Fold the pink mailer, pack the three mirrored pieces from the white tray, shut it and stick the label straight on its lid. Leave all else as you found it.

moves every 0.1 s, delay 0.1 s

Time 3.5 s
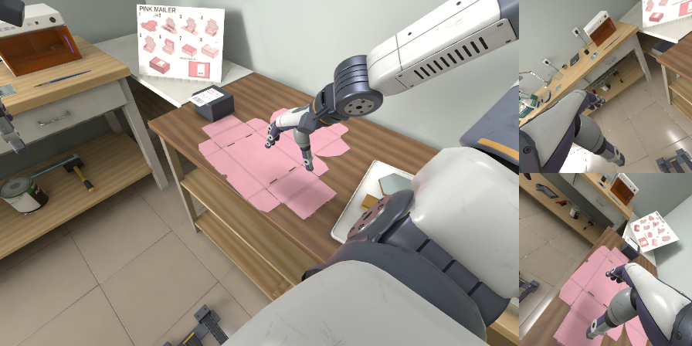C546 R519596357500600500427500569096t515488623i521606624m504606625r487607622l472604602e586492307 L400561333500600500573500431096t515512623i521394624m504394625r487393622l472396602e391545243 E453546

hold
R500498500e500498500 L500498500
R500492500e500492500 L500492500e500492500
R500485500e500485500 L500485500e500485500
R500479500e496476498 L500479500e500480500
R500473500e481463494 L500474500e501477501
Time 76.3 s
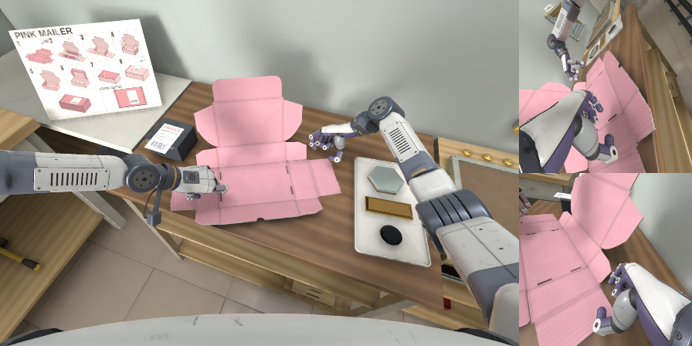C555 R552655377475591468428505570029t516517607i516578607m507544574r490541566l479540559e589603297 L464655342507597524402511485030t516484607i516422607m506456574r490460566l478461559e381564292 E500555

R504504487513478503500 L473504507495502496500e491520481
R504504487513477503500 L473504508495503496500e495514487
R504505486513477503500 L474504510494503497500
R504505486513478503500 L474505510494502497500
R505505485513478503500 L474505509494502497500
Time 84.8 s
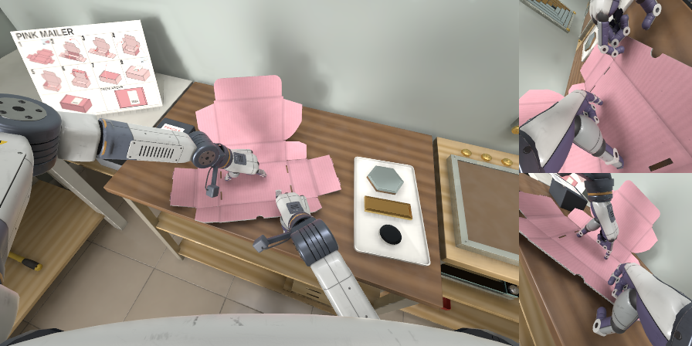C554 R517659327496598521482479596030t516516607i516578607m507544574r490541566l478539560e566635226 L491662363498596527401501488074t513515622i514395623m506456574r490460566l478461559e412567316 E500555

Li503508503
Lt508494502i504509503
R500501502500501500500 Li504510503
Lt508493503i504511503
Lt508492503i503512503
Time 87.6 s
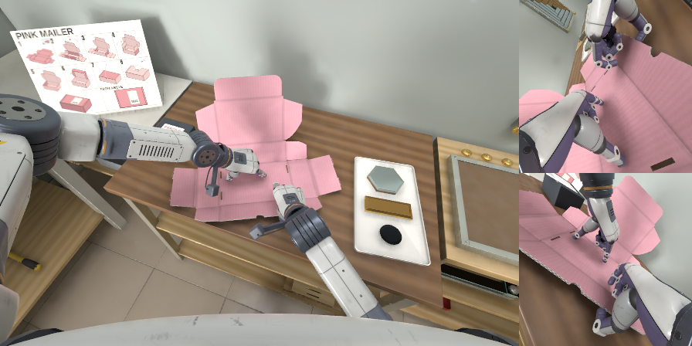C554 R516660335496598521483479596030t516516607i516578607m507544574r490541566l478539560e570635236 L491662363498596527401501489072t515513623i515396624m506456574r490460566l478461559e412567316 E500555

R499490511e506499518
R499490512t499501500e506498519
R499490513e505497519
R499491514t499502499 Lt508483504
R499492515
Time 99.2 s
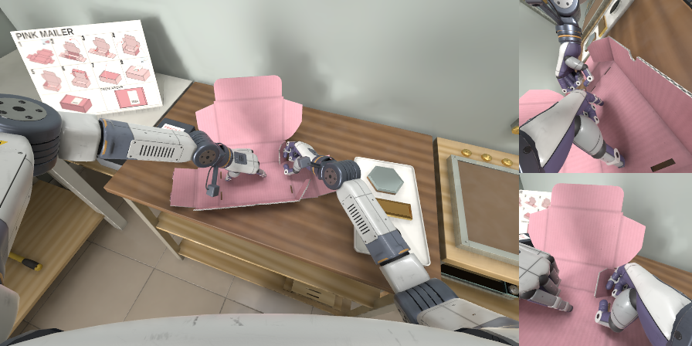C554 R521657373442580518499477597011t517529606i517566607m506544574r490540566l479539559e579629265 L491662363498596527401501488072t514514622i515396624m506456574r490460566l478461559e412567316 E500555

R500502502
R511500501496498501500i500500501
R523498501493496503500
R531499504492495504500 Lt505490502
R534502507492494504500
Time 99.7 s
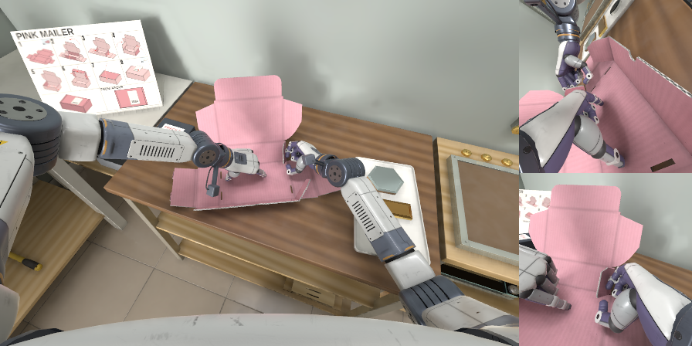C554 R524656373440579513497481598012t517528606i517566608m506544574r490540566l479539559e584627266 L492662363498596527401501488072t514514622i515396624m506456574r490460566l478461559e412567316 E500555

R537502508493495503500
R538501507495496503500 Lt505491502i504513503
R525501505497498503500i500500499
R510501504
hold
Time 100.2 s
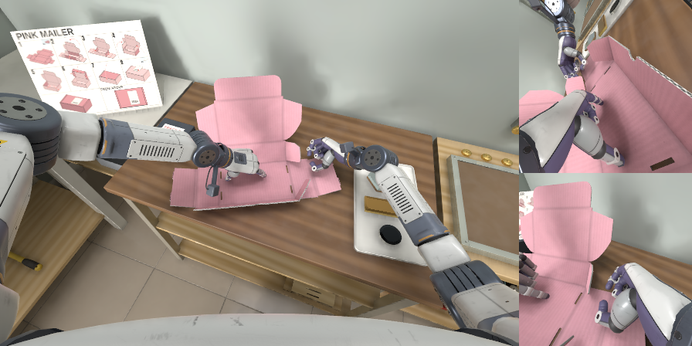C554 R542656374435576501490491599012t517528606i517566608m506544574r490540566l479539559e595620271 L491662363497596527401501488072t515512623i515395624m506456574r490460566l478461559e412566316 E500555

R499502502
Lt504493502
hold
R499503502
hold
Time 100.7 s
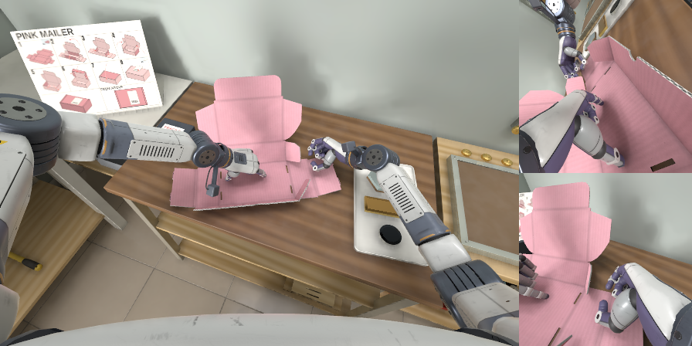C554 R542656374435576500490491599012t517528606i518566607m506544574r490540566l479539559e595620271 L491662363498596527401501488072t514513622i515396624m506456574r490460566l478461559e412567316 E500555

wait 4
Lt504493501
hold
hold
Lt505494501
hold
hold
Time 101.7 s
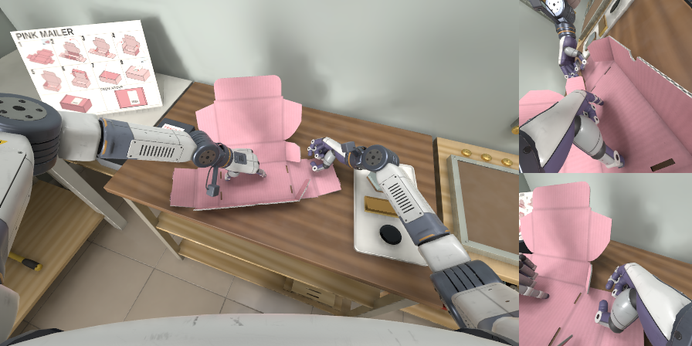C554 R542656374435576500490491599012t517528606i518566607m506544574r490540566l479539559e595620271 L491662363498596527401501488073t514514622i515396624m506456574r490460566l478461559e412566316 E500555

Lt504495501
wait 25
R499500503496501501500 L497504497t502482504i501519502
R499498505492501502500 L497493497t501478497i500519496
R499497505490502503500 L497483499t500481494i499516494
R498495503490502503500 L499477500500499500500t499488489i500511483
R499496501492501503500 L503483496500495499500t501489486i501509486
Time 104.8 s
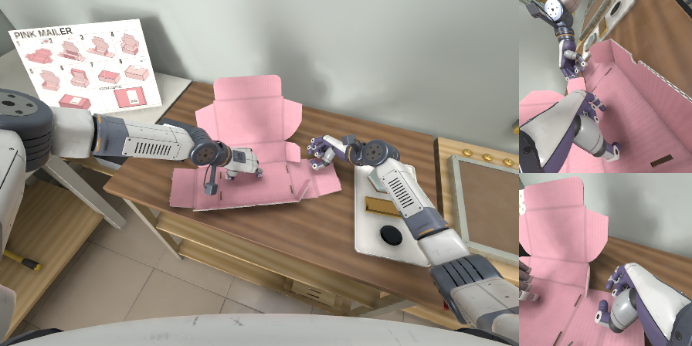C555 R541655374433574494492500600012t517528606i518567607m506544574r490540566l479539559e595619272 L490658361497597525401500488042t516493620i515415621m506456574r490460566l478461559e410563314 E500555

R499496502493501503500 L506493491499490498500t501488490i501509491e494500497
R499497502492501503500 L508498489498486497500t501491494i499500500e488521491
R499497503491502503500 L508498490498484496500t500489496i501509497m500500498r500500498l501500498e484532486
R498496503491502503500 L507497491499482496500t501497499i501505499m500500501r500500501l501500500e487534485
R498496502491501503500 L507496491499482497500t500499500i500504499m500500501r500500501
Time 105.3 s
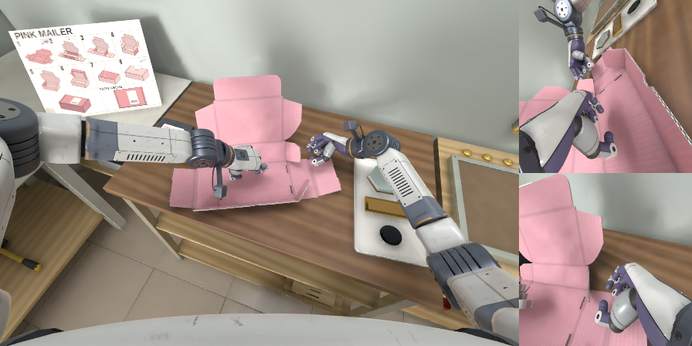C555 R540653375428568485494515599012t517528606i518567607m506544574r490540566l479539559e594617277 L494653357496597523405504470022t516478607i516425609m506456574r490460565l479461559e406567311 E500555

R499495502490501503500 L509495490499482497500i500500501l500500501
R500497503490502504500 L509496490499482496500t500502500i500501500
R499497503491502504500 L508497490500482496500t500494498i501509497m500500498r500500498l500500499
R499496502490502503500 L508497489499482496500t500499500i500499500m501500500r500499500l500500501
R498495502490501503500 L509496489499482496500i500498501m500500501r500500501l500500501
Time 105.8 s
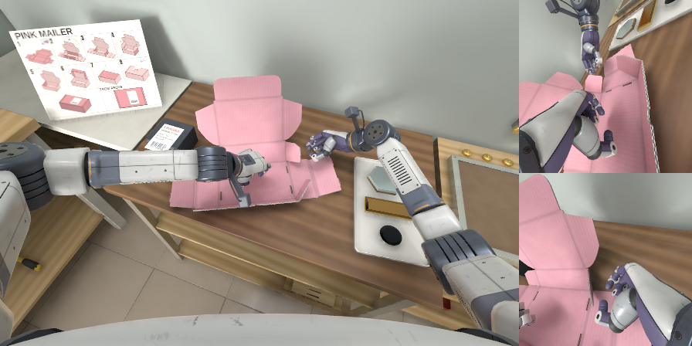C555 R540650376423560476496532595012t517528606i518567607m506544574r490540566l479539559e592614283 L497651352496598520421509440017t517476606i517432607m506456574r490460566l479461559e403582305 E500555

R499497503491501503500 L509496489499482497500m500500501r500500501l500500501
R499497503491502503500 L509496489499482497500
R499496503491502503500 L509496489500483497500t500501500e513515499
R499496502490502503500 L509496489500482497500e514515499
R499496502490501503500 L509496489499482496500e516516498
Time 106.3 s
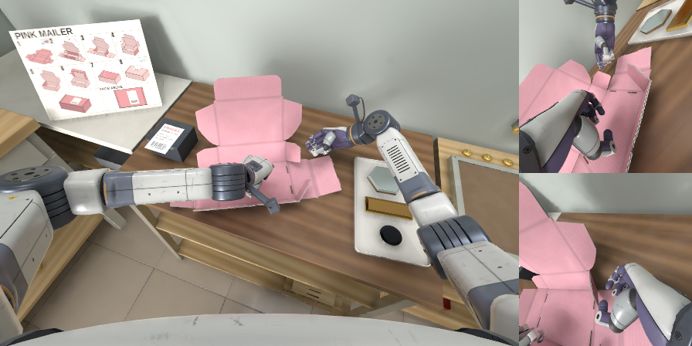C555 R539647377419550469496548588012t517528606i518567607m506544574r490540566l479539559e590611289 L502648346496599517446512417018t517476607i517430608m506456574r490460566l479461560e409592303 E500555

R499496502491501504500 L508497489499482496500e517516498
R498496502491502504500 L508498488500483497500e519515498
R499497502491502503500 L509499488500483497500
R499496503491501503500 L509499488500483497500
R499496502490501503500 L509500488499482497500
